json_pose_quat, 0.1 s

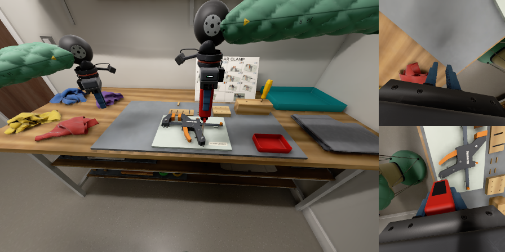R 534 -27 224, 0 -1 -100, 100 1 0, 42. L 624 420 156, 0 0 -100, -87 -50 0, 21. Base. Head 3 38. Camera 146 8 435, 78 4 -63, 5 -100 0
{"right": {"position": [0.534, -0.027, 0.224], "rotation": [0.002, 0.705, 0.710, -0.004], "gripper": 0.042}, "left": {"position": [0.624, 0.420, 0.156], "rotation": [0.001, -0.866, 0.500, -0.001], "gripper": 0.021}, "base": [0.000, 0.000, 0.000], "head": [0.055, 0.672]}

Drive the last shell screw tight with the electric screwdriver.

{"right": {"position": [0.534, -0.027, 0.218], "rotation": [0.005, 0.705, 0.710, -0.002], "gripper": 0.032}, "left": {"position": [0.624, 0.420, 0.155], "rotation": [0.002, -0.866, 0.500, 0.000]}}
